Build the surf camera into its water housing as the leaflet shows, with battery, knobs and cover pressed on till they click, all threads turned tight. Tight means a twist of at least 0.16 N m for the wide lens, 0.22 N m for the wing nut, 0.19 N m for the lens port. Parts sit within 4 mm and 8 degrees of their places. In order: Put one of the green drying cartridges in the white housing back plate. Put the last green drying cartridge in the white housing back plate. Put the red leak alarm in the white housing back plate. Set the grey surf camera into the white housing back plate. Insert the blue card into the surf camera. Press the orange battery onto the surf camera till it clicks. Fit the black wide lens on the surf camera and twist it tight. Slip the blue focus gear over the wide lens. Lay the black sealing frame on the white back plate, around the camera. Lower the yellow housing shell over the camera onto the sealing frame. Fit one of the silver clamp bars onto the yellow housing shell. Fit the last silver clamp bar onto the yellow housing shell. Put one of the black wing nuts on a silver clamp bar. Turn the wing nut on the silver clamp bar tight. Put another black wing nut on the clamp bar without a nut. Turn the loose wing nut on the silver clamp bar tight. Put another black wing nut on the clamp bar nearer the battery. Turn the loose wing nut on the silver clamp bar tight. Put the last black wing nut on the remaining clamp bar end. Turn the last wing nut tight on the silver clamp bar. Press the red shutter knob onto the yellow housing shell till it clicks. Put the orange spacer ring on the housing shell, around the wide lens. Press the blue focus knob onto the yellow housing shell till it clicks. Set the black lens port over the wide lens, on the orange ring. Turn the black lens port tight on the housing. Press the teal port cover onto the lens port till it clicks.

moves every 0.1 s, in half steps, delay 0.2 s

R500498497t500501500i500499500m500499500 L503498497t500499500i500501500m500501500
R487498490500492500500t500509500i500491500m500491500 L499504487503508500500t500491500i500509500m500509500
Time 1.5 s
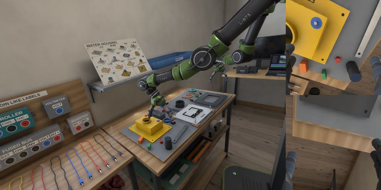C520 R672608573500600500413500549127t500425646i512574647m488574647e672544497 L510608435500600500587500451126t500575645i512426647m488426647e565521404

R465500479500480500500t500512500i500488500m500488500 L489514472507520504500t500488500i500512500m500512500
R429500461500462500500t500511500i500489500m500489500 L480524443511538506500t500489500i500511500m500511500
R395502441500442500500t500510499i500490499m500490499 L474532412516556507500t500489500i500511500m500511500
R370502427501428501500t500511500i500489500m500489500 L476530383514572506500t500489500i500511500m500511500
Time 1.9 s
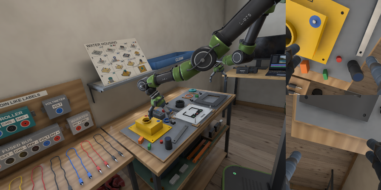C520 R667609571500600500409500541109t500436646i512562647m488562647e671545494 L509610433499600503582503443109t500564646i512438647m488438647e566523402

R356504418501420501500t500511500i500489500m500489500 L480522361511580506500t500489500i500511500m500511500
R350504415500416500500t500512500i500488500m500488500 L490510352504584504500t500489500i500511500m500511500
R349504417500414500500t500511500i500489500m500489500 L497502347500584503500t500489500i500511500m500511500
R349504417499414501500t500511500i500489500m500489500 L503494347496584504500t500495500i500504500m500504500
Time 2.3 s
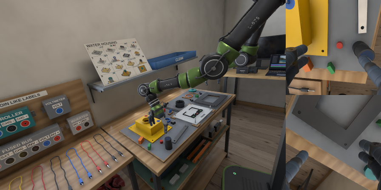C520 R645609559500600500400500501083t500450646i512549647m488549647e669547483 L505614413499599511552510415083t500551646i512451647m488451647e574533391

R349506417499414501500t500511500i500489500m500489500 L505492347494586506500t500480498i500516499m500516499
R349506417500416503500t500511498i500491499m500491499 L507488351492586506500t500496500i500504500m500504500
R351506420500416503500t500503500i500497500m500497500 L507486357487586507500t500481496i500515498m500515498
R367504427500426503500t500509499i500493499m500493499 L507486374486576506500t500508500i500495500m500495500
